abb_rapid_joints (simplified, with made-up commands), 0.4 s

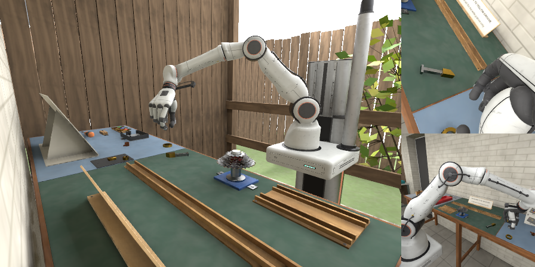R joints 52 34 75 14 88 -127, 542 -401 94, 1 2 -100, 81 59 2, 31, tips 22 30 158, 23 103 159, 9 62 106, -14 57 94, -30 56 85. Torso joints 459. Base. Camera 1059 499 302, -60 -77 -22, -78 62 -2
MoveAbsJ [52.5,34.1,75.5,13.7,88.4,-126.8], v10, fine, tool0;
g_MoveTo 30.8;
Set_thumb [22.5,30.4,157.6];
Set_index [22.7,102.9,159.1];
Set_middle [8.6,62.0,105.6];
Set_ring [-14.0,57.0,94.1];
Set_little [-30.3,55.6,85.0];
Set_torso [458.8];
Set_base [0.0,0.0,0.0];

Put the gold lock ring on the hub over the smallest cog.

MoveAbsJ [54.3,39.9,74.4,16.7,82.2,-127.2], v200, fine, tool0;
g_MoveTo 30.9;
Set_thumb [22.4,30.6,157.4];
Set_index [22.9,102.7,159.3];
Set_middle [8.9,61.8,105.6];
Set_ring [-14.1,56.9,93.5];
Set_little [-29.8,55.2,84.3];
Set_base [-0.2,0.0,0.0];
